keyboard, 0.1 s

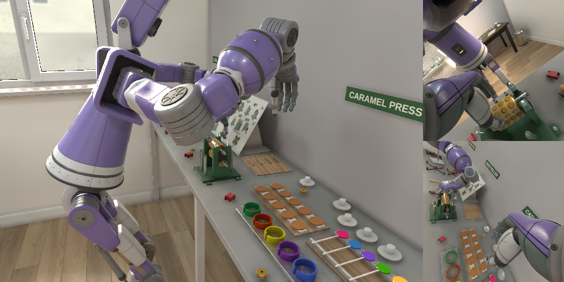R 188 203 808, 0 100 0, 48 0 88, 38, tips 15 20 124, 21 73 125, 4 73 126, -13 74 122. L 24 421 1182, 1 100 -2, 95 0 33, 57, tips 15 -11 124, 21 -83 126, 4 -83 126, -13 -83 121. Base. Camera 592, 0 35 94, 100 -1 0

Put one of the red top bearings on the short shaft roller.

L> a1 r10 x1
